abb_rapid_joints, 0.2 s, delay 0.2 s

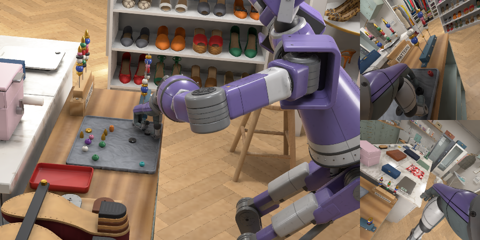R joints 150 58 -68 87 -96 103 -152, 517 -324 421, 0 0 -100, 100 0 0, 96, tips 15 -12 123, 21 106 124, 4 106 125, -13 107 122. L joints 116 47 -105 120 50 -44 44, 473 55 4, 1 -1 -100, -70 71 -2, 16, tips 17 -25 106, 17 -69 108, 6 -43 74, -10 -40 66. Torso joints 346. Base. Camera 343 1640 879, 2 -89 -46, -99 -7 9
T_ROB_R: MoveAbsJ [149.9,58.1,-68.3,87.4,-95.7,103.5,-152.4], vmax, fine, tool0;
T_ROB_R: g_MoveTo 96.0;
T_ROB_R: Set_thumb [14.9,-12.0,123.1];
T_ROB_R: Set_index [21.1,105.6,124.2];
T_ROB_R: Set_middle [3.9,106.3,125.3];
T_ROB_R: Set_ring [-12.5,106.7,121.6];
T_ROB_L: MoveAbsJ [116.1,47.2,-105.3,120.3,49.9,-44.3,44.0], vmax, fine, tool0;
T_ROB_L: g_MoveTo 16.0;
T_ROB_L: Set_thumb [17.4,-25.2,106.2];
T_ROB_L: Set_index [16.9,-68.8,108.2];
T_ROB_L: Set_middle [6.4,-43.5,73.9];
T_ROB_L: Set_ring [-9.8,-39.9,66.0];
Set_torso [345.8];
Set_base [0.0,0.0,0.0];

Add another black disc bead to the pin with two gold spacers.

T_ROB_L: MoveAbsJ [116.2,47.3,-105.3,120.4,49.8,-44.4,44.0], vmax, fine, tool0;
T_ROB_L: g_MoveTo 8.1;
T_ROB_L: Set_thumb [17.4,-30.2,106.2];
T_ROB_L: Set_index [17.9,-62.8,107.2];
T_ROB_L: Set_middle [6.4,-43.5,73.5];
T_ROB_L: Set_ring [-9.8,-39.9,66.1];
Set_base [0.0,0.2,0.0];
